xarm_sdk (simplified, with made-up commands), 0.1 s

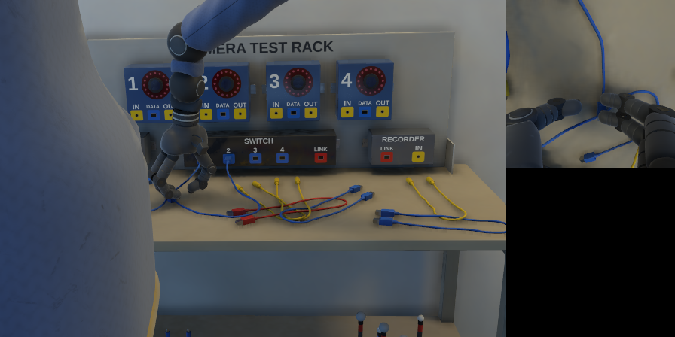R 825 -190 821, 11 10 -99, -51 86 3, 26, tips 0 -25 159, 15 24 160, -15 24 160. Camera -501 -284 1294, 95 -5 -30, -6 -100 -3
arm.set_servo_cartesian([824.8, -190.2, 821.1, 178.3, 8.5, -149.5])
arm.set_gripper_position(147)
arm.move_thumb(0.0, -25.1, 158.6)
arm.move_index(15.2, 23.7, 159.9)
arm.move_middle(-15.2, 23.8, 159.8)

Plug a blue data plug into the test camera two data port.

arm.set_servo_cartesian([821.2, -171.7, 821.8, 178.3, 8.6, -149.6])
arm.set_gripper_position(146)
arm.move_index(15.2, 23.5, 159.7)
arm.move_middle(-15.2, 23.7, 159.7)
